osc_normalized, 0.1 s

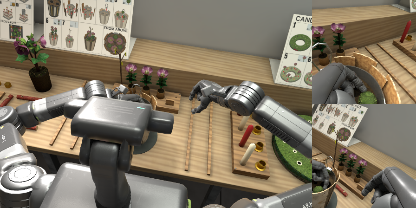R 417 -144 1176, 4 40 -92, 95 28 17, 22, tips 15 21 125, 15 73 126, 7 43 74, -10 40 66, -22 39 60. L 457 33 1015, -22 -60 -77, -97 25 8, 22, tips 16 -20 124, 15 -71 125, 6 -45 64, -10 -43 56, -22 -41 52. Base. Camera -194 -88 1796, 68 8 -73, 17 -98 6

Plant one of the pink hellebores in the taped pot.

[0.000, 0.000, 0.000, 0.000, 0.000, 0.000, 0.53, 0.000, 0.000, 0.000, 0.000, 0.000, 0.000, 0.000, 0.000, 0.000, 0.000, 0.000, 0.000, 0.000, 0.000, 0.000, 0.000, 0.000, 0.000, 0.000, 0.000, 0.000, 0.55, 0.000, 0.000, 0.000, 0.000, 0.000, 0.000, 0.000, 0.000, 0.000, 0.000, 0.009, 0.023, 0.000, 0.000, 0.000, 0.000, 0.000, 0.000]
